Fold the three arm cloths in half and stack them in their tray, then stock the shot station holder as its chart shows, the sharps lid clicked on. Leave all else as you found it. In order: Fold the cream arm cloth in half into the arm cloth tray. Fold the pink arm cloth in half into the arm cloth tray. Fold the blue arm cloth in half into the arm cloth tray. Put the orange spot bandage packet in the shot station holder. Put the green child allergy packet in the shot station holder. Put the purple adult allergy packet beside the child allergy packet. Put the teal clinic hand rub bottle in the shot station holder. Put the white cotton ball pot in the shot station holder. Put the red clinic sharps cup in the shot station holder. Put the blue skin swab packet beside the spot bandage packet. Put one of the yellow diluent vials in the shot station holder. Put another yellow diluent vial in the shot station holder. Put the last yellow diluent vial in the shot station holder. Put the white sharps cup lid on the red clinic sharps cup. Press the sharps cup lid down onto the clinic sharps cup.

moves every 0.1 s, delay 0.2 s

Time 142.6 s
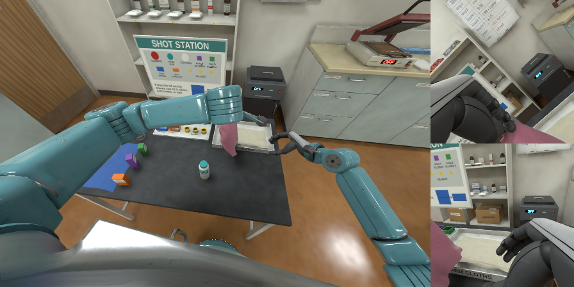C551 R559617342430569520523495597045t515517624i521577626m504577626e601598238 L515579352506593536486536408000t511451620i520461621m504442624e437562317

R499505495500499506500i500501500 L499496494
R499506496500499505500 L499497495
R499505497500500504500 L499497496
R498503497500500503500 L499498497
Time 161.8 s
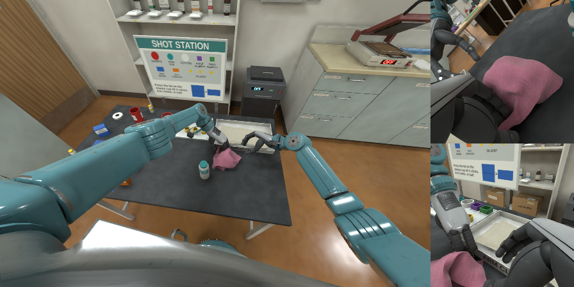C551 R535633352436577492487500599037t515520624i521572625m505573625e585594262 L504647361500600500404500530021t515471625i521434625m504435625e457571312

Lt500495500i500505500m500505500
Lt500495500i500505500m500505500
Lt500494500i500505500m500505500
Lt500494500i500506500m500505500
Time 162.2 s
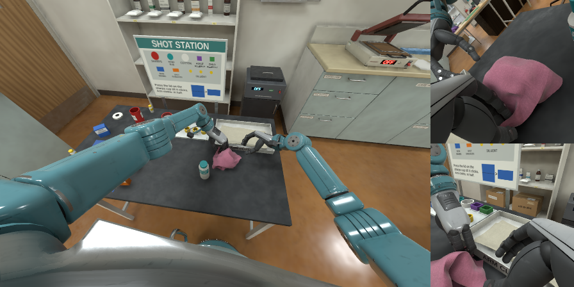C551 R535633352436577492487500599037t515520624i521572625m505573625e585594262 L504647361500600500404500529010t515465625i521440625m504441625e457571312

Lt500493500i500506500m500505500
Lt500493500i500506500m500505500
Lt500493499i500507499m500506500
Lt500495499i500508498m500507499
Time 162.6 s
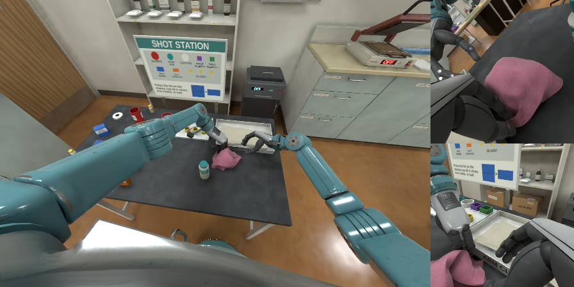C551 R535633352436577492487500599037t515520624i521572625m505573625e585594262 L504647361500600500404500529000t515460626i522445626m504446626e457571312

Lt500491497i499508497m500505498
Lt500485496i498510497m501505498
Lt500481494i498512495m501505497
hold
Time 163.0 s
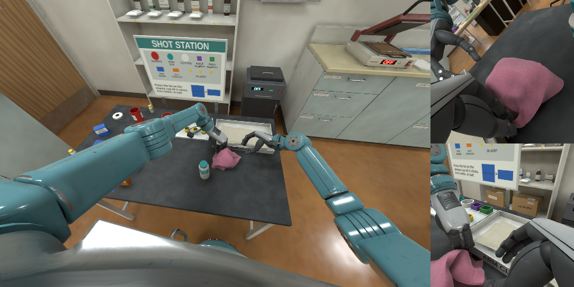C551 R535633352436577492487500599037t515520624i521572625m505573625e585594262 L504647361500600500404500530000t516461626i522447626m503450626e457571312

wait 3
R501500500 L500499500
R501500499 L500497500
R502499498 L500494500500499500500
R502499498 L500490499
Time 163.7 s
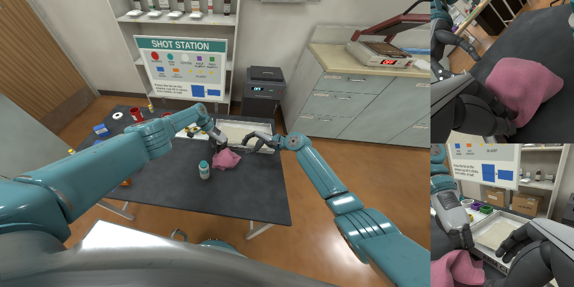C551 R535633352436577492487500599037t515520624i521572625m505573625e585594262 L504647361500600500404500529000t516459626i522446627m504449626e457571312

R503499497 L500486498500498500500
R504499497 L501484498500497499500e475495505
R505498496 L501480498499496499500e476493505
R506498495500501500500 L502476498499496499500e477492505
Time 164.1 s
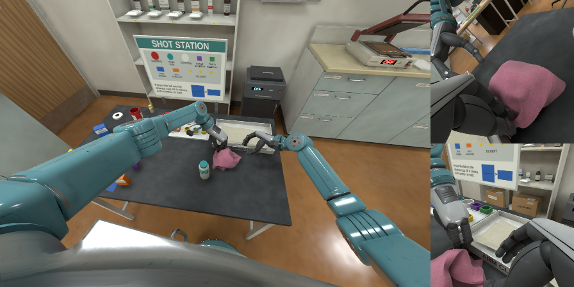C551 R536633352436577492487500599037t515520624i521572625m505573625e586594261 L504643361499600500404499528000t516459626i522446627m504449626e449571313

R506499495500501501500 L502474497500495499500e476492504
R506498495501502502500i500501500 L502474496500494498500
R506498496501502502500 L502474496500492498500
R505499496501503502500t500499500i500501500 L502475496500491497500
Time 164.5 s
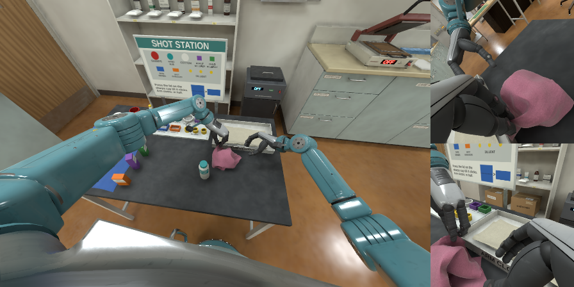C551 R538632350436577492488500599037t515520624i521572625m505573625e588595259 L505635360500600500403500523000t516459626i522446627m504449626e438568315

R505498496501503502500 L503476495500491497500
R504498496501504502500i500501500m499501500 L503476495500491496500
R505499496501504503500 L503476495500491496500
R505499496501504503500i500501500m500501500 L503476495500491497500
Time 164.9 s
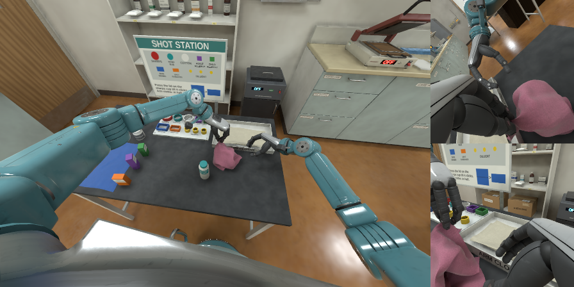C551 R541631348433575496492498600038t515520624i521573625m505573625e590596255 L506623358504600500401504510000t516459626i522446627m504449626e429565315

R504499496501503503500m500501500 L503476495500490497500
R504498496501503503500t500499500i500501500m500501500 L503476495500490496500e485488500
R504499496501504503500 L502477495500491496500
R505499496501504502500t501498500i500501500m500501500 L502477495500491497500
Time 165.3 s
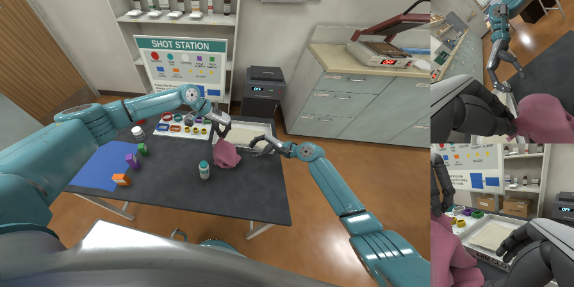C551 R543630347430572501497496600039t515520624i521574625m504574625e591598251 L507613356508600502400509496000t516459626i522446627m504449626e422561315

R504499496501504502500 L503476495499490497500
R504499496501503503500i500501500m500501500 L503476495499490496500
R504499496501503503500t500499500 L503477495500491496500
R504499496501504502500i500501500m500501500 L502477496501491497500
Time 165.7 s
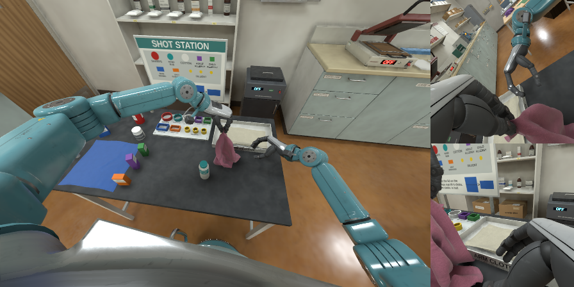C551 R544630345428569506503495600042t515518624i521575625m504575625e592600247 L508603354513599503402513482000t516459626i522446627m504449626e416557315

R504499497501504502500 L502478495501491497500
R504499497501503502500t500499500i500501500m500501500 L501480495501490497500
R504498497501503502500 L501481496502490496500
R504499496501503502500t500499500i500501500m500501500 L500481496502491496500e492492498
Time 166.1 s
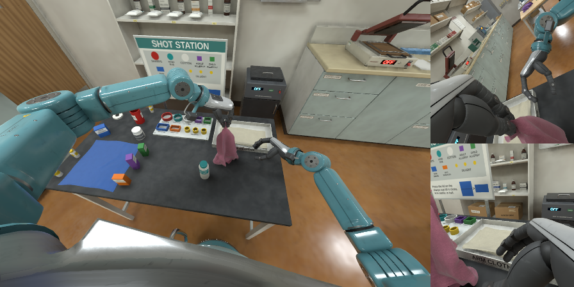C551 R546629344426567511509494599044t515517624i521576625m504576625e593601243 L510593352517598506407518470000t516459626i522446626m504449626e412553314

R504499496501503502500 L500481496502491497500
R503499497501503502500t500499500i500501500m500501500 L500482496502491497500
R503500497500503502500 L500482496502491497500
R503499497501503502500t500499500i500501500m500501500 L500482496502491497500
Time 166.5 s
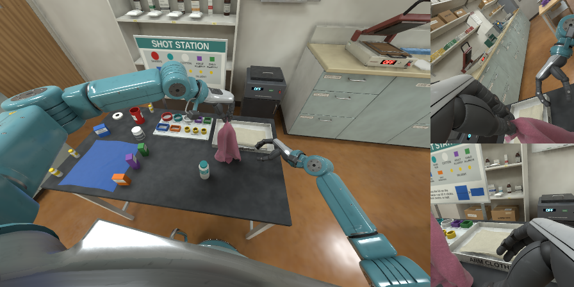C551 R547628343425565514512493599045t515517624i521577625m504577625e593602240 L510586350521597511412524459000t516459626i522446626m504449626e410550313

R504499497501502502500t500499500 L501481496503490496500
R504499497501502502500t500499500i500501500m500501500 L501482495503490496500
R503499497501503502500t500499500 L501482495502491497500
R503499496501503502500t500499500i500501500m500501500 L500482496502491497500
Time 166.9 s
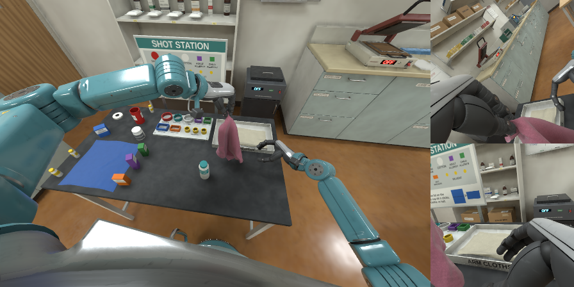C551 R549628341424562519517492598047t515516624i521578625m504578625e593603237 L510577349524595518421530447000t516459626i522446626m504449626e408549313

R504499496501503502500t500499500 L501482496502491497500
R504499497501503501500t500499500i500501500 L501482495502491497500
R503499497501503501500t500499500 L501483496502491497500
R503499498501503502500t500499500m500501500 L500484497502492497500
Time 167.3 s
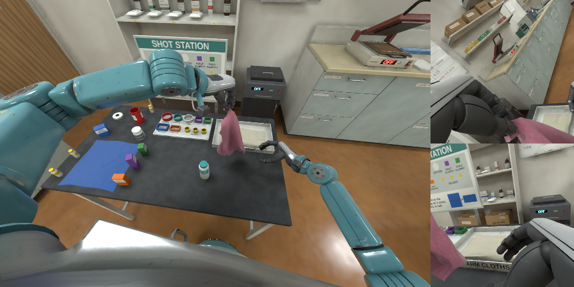C551 R550627340423559523521491597049t515515624i521579625m504579625e593603234 L510570347525594525430535438000t516459626i522446626m504449626e409548314

R503499498 L500486497502493498500
R502500498500502501500 L500488497502494498500e504493503
R502500498 L501491497501495498500
R501500498501501501500t500499500i500501500 L500493498501496499500
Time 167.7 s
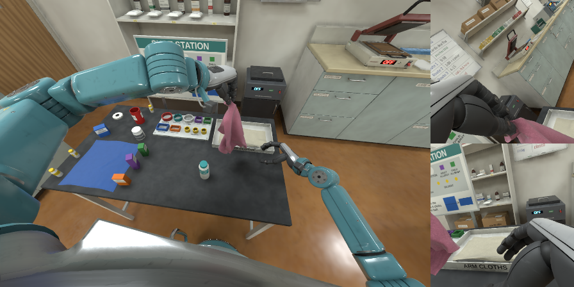C551 R552627339423558526525490596050t515514624i521580625m504580625e593604232 L510563346526592530439540431000t516459626i522446626m504449626e412547315

R501499499 L500495499
L500497499501499500500
hold
L500499500
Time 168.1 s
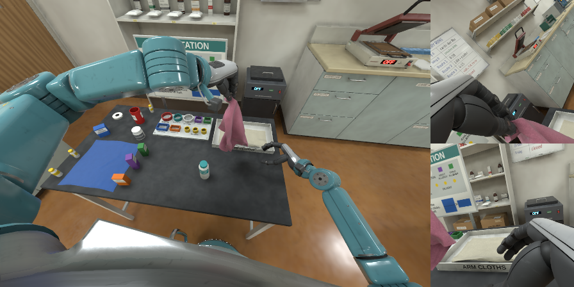C551 R552627338422557528527490596051t515514624i521580625m504580625e593604230 L511559345526591533444542429000t516459626i522446626m504449626e413545316

hold
hold
hold
hold
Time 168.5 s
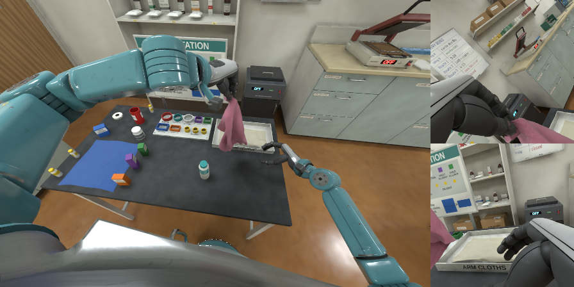C551 R552626338422557528527490596052t515513624i521580625m504580625e593604230 L511559345526591534444542429000t516459626i522446626m504449626e413545316

hold
hold
hold
hold
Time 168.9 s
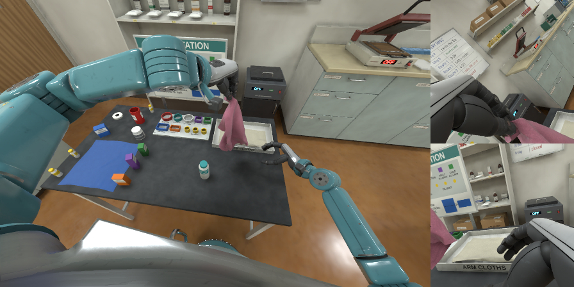C551 R552626338422557528527490596052t515513624i521580625m504580625e593604230 L511559345526591534444542429000t516459626i522446626m504449626e413545316

R500499500500499501500
R499498501499498502500
R498497503499496503500
R497496505499493504500t500501500i500499500e508492513
R497494507498491506500
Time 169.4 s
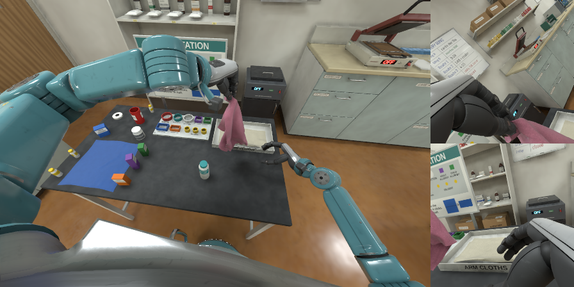C551 R552626339421555526525491596052t515513624i521580625m504580625e594604231 L511559345526591534444542429000t516459626i522446626m504449626e413545316

R496492508497489507500
R495492508497487508500m500499500
R494491509498487509500
R494490510498487509500
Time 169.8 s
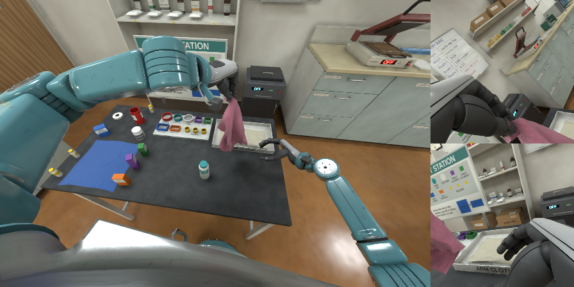C551 R550623341413549513512496599051t515514624i521580625m504580625e596601238 L511559345526591534444542429000t516459626i522446626m504449626e413545316

R494491509497487509500
R494491509497487508500t500501500i500499500m500499500
R494491509497487508500i499500500
R494491509498487508500t500504500i500497500m500498500
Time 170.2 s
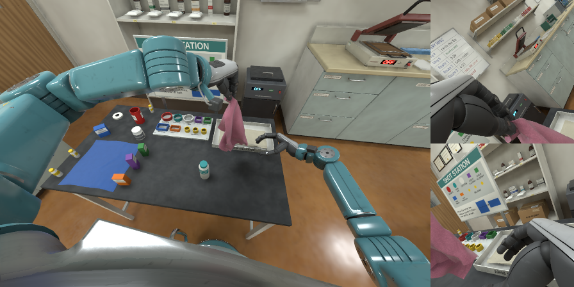C551 R547619344407537494493500600050t515514624i521579625m504579625e593598250 L511559345526591534444542429000t516459626i522446626m504449626e413545316

R493492509498487509500t500501500i500499500m500499500
R494492509498488508500
R495493508497489507500 L500500500499500499500
R496495505498492505500
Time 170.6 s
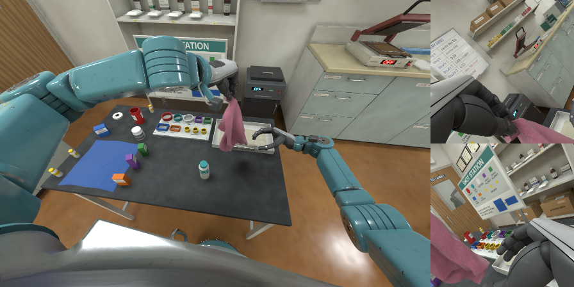C551 R544615347406524475474500597046t515516624i521578625m504578625e587591265 L511559345526591534444542429000t516459626i522446626m504449626e413545316

R497497502499495502500e484464532
R499500500499498500500e489474521
Re495487510
hold
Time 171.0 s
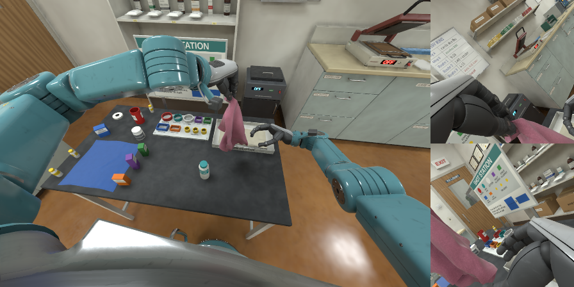C551 R543612349408518466465500594047t515516624i521578625m504578625e580576281 L511559345526591533445542428000t516459626i522446626m504449626e413545316

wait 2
L500500500
hold
Re503508495
Re506514490 L500500500500502500500
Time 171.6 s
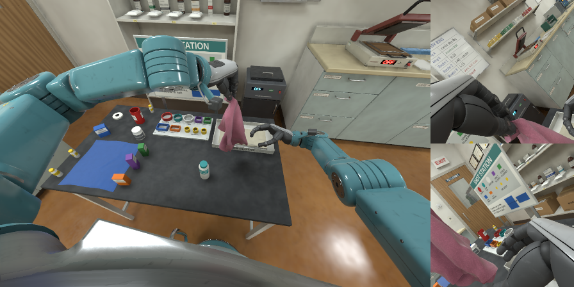C551 R543612349408518465464501593047t515516624i521578625m504578625e579573283 L511559345526591533445542428000t516459626i522446626m504449626e413545316

R500500499 L501500501501503500500
R500500498500501501500 L501500501501505500500
R500500498 L501500502500506500500
R500500497 L500499502499508500500
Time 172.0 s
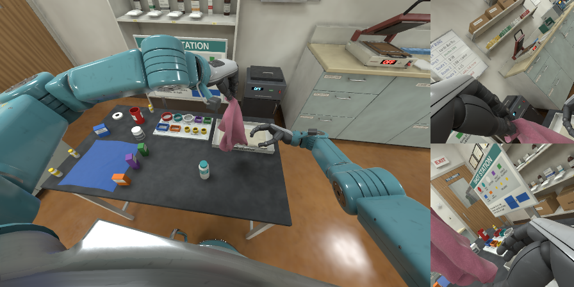C551 R543612348408518465464501593047t515516624i521578625m504578625e580577280 L511559345527590533442543430000t516459626i522446626m504449626e412545315

R500499497500502500500i500499500 L500499503500510500500
R500500497 L501499503500511500500
R499500496500502501500t500501500 L502499503500512500500
R499499496500502501500 L502499503500514500500
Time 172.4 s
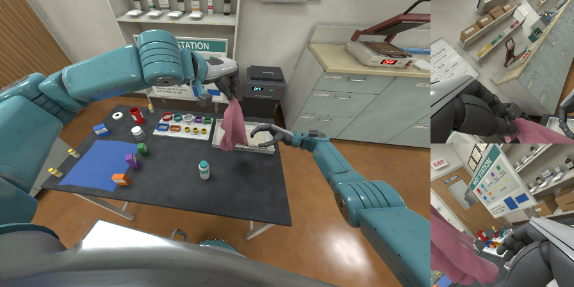C551 R543612347407518467467501594047t515516624i521578625m504578625e583583275 L511559346531591529434542438000t516459626i522446626m504449626e410545314

R500500496500502500500m500499500 L501499504500515500500
R500499496500502500500 L501499504500515500500
R500500495500503501500 L502499504500514500500
R500500495500503501500 L502500503500514500500
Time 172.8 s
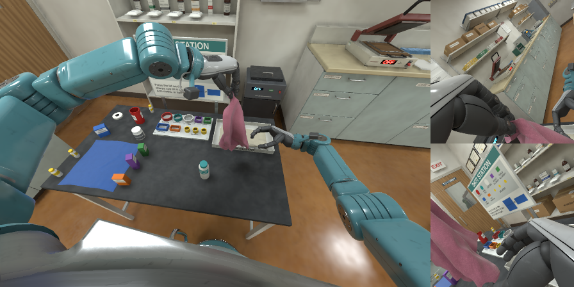C551 R543612346406517469469501595046t515516624i521577625m504577625e585587270 L512558347536591522423542453000t516459626i522447626m504450626e407544313

R500499495 L502499503500515500500
R499499496500502500500 L502499504500515500500
R499500496500502501500 L502499504500515500500
R500500495500502501500 L502500504500515500500
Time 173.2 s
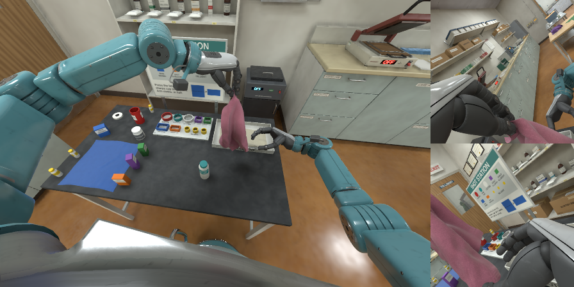C551 R543612344405517473472501596045t515516624i521577625m504577625e587591265 L513558348540591514415542470000t516459626i522447626m504450626e407544313

R500500495500502501500t500504500i500497500m500498500 L502499504500515500500
R499499496500502500500t500501500i500499500m500499500 L503499504500514500500e513503505
R499499496500503500500 L503500503500514500500e515502506
R500499496 L502499504501515500500
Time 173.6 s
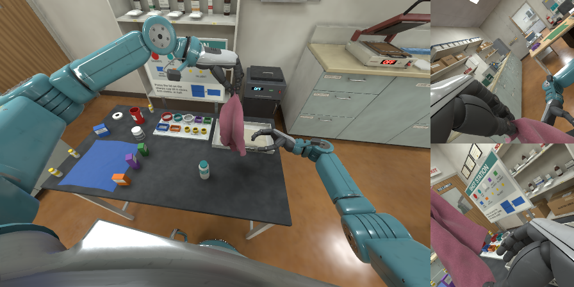C551 R542611342404516476475500597042t515518624i521576625m504576625e588594261 L514558350542591505410542488000t516459626i522447626m504450626e411546315

R500500495500502501500 L502499504500515500500
R500499496500502501500 L503499504500515500500
R500500495500502501500 L503500503500515500500
R500500496500502500500 L503499503500515500500
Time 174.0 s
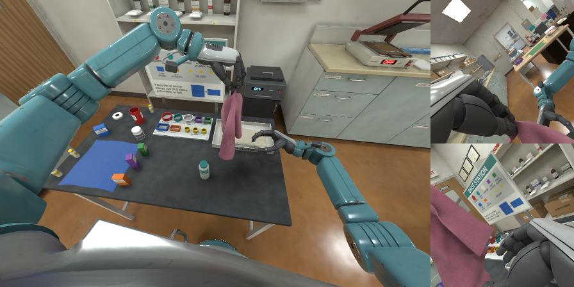C551 R542611340403515479479500598043t515518624i521576625m504576625e589596257 L515557351542591496410543508000t516459626i522447626m504450626e418547317

R499500495500502500500 L502499504500514500500
R499500495500502501500 L502499504501514500500
R500499496500503501500 L503499504501514500500
R500499496 L503499504500514501500
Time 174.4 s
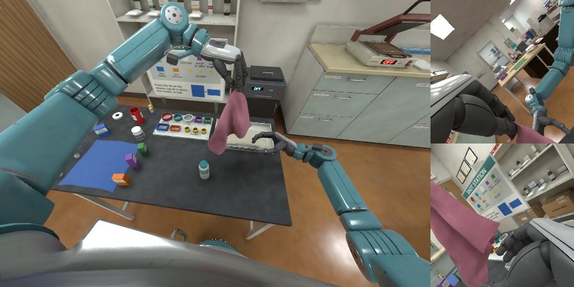C551 R542611339403515481481500598043t515518624i521576625m504576625e589598253 L516557352541590488413543525000t516459626i522447626m504450626e428546320

R500499496500502500500t500501500i500499500 L503499504500513501500
R499500496500502500500 L503499503500512500500
R499500497 L502499503500510500500
R500500497500501501500 L501500502500509501500
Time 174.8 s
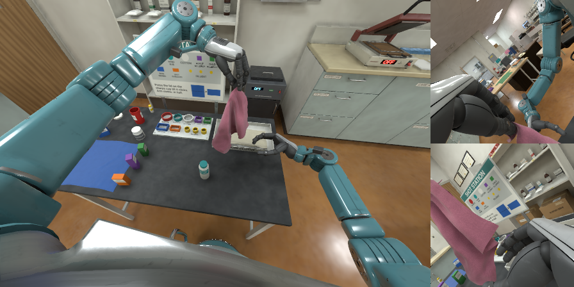C551 R542611337402514485485500599043t515518624i521576625m504576625e590600249 L517557353538590480421543544000t516459626i522447626m504450626e441542321

R500500498500501501500 L501500502500507501500
R500500498500501500500 L502499501501505500500
L501500501501504500500
hold
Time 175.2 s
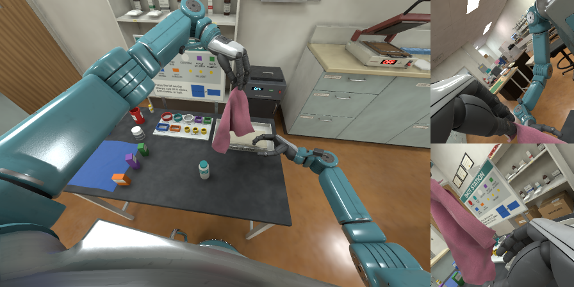C551 R542611336402514487487500599042t515518624i521575625m504576625e590601247 L518556354535590475427543553000t516459626i522447626m504450626e453536321

hold
L500500500
hold
hold
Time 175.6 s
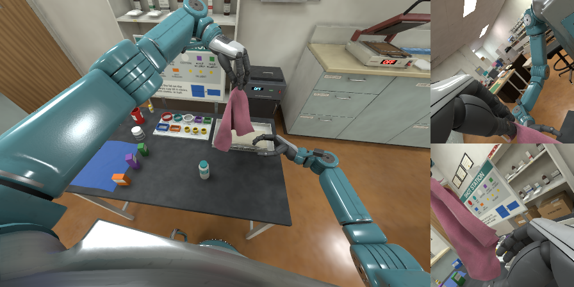C551 R542611336402514487487500599042t515518624i521575625m504576625e590601247 L518556354534591475428543555000t516459626i522447626m504450626e459533319

hold
hold
hold
hold
